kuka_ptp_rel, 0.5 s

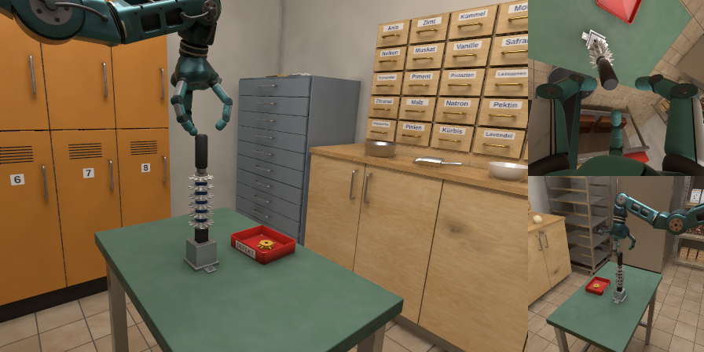R joints -1 54 57 25 -108 100, 634 7 328, 0 -29 -96, -2 -96 29, 64, tips 0 -39 147, 35 20 147, -35 20 148. Torso joints 811. Base. Camera 325 -635 391, 59 78 -23, 80 -60 4

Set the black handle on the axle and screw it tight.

PTP_REL {A1 12.38, A2 -12.08, A3 30.05, A4 1.36, A5 2.75, A6 38.10}
GRIP(69.5)
SET_thumb({thumb_x 0.0, thumb_y -1.7, thumb_z 0.4})
SET_index({index_x 1.3, index_y 0.3, index_z 0.6})
